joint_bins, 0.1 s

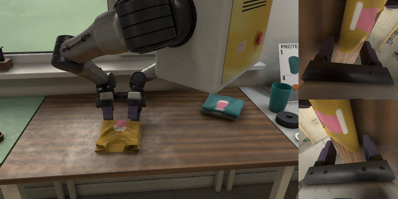R joints 49 32 -93 97 100 -49 14, 331 -14 41, -41 62 -67, 37 -56 -74, 64. L joints 71 -1 -124 61 108 -96 -68, 410 57 41, -57 48 -67, -51 44 74, 64. Torso joints 500. Base. Camera -287 610 584, 58 -68 -46, -76 -64 -1

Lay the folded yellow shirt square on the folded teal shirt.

128 127 128 128 127 129 129 174 128 129 128 130 127 129 129 172 128 128 128 128
